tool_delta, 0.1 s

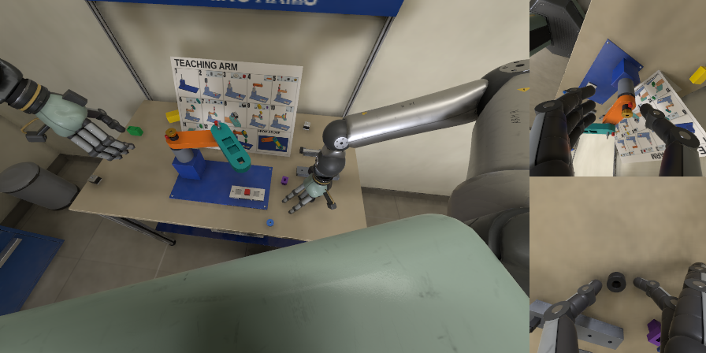R 177 643 287, 1 100 0, -92 1 -39, 45, tips 0 -32 145, 23 99 132, 0 31 147, -23 103 129. L -380 372 333, 37 91 18, -43 0 90, 65, tips 0 42 145, 23 -40 147, 0 -40 147, -23 -40 147. Base. Camera 1481, 0 86 51, 100 0 0

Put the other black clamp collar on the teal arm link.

R500500500500500500490t500505500i500503497m500495500r500500500 L500500500500500500501t500500500i500500500m500499500r500499500 B500500500
